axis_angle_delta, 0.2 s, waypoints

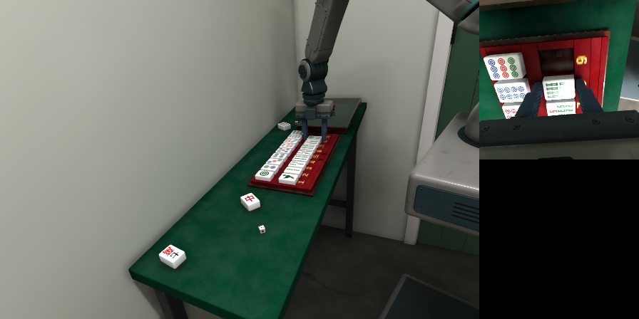R 536 -80 32, 0 0 -100, -96 -29 0, 50. Camera 52 693 421, 68 -59 -44, -70 -70 -14

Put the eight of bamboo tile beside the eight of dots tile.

position: 0.0 0.0 0.0; rotation: 0.74 0.64 -0.20 0.1; gripper: 5.6
